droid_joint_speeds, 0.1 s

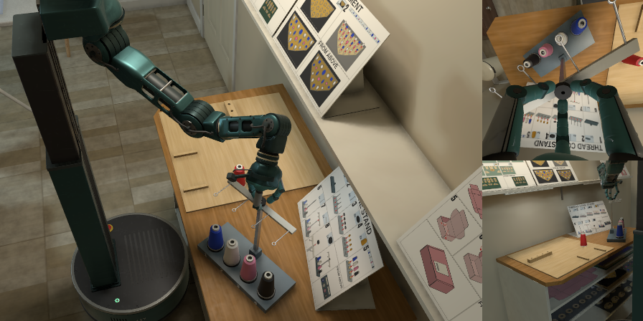R joints 46 59 60 -41 -105 -117, 427 -459 325, 0 0 -100, 58 82 0, 30, tips 0 -23 152, 20 12 152, -20 12 152. Torso joints 770. Base. Camera 90 -1262 1440, 21 64 -74, 96 -28 4

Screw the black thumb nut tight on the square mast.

[0.16, -0.35, 0.78, 0.98, 0.57, -1.73, 0.79, 0.000, 0.000, 0.000, 0.000, 0.000, 0.000, 0.000, 0.000, 0.000, 0.000, 0.000, 0.000, 0.00]
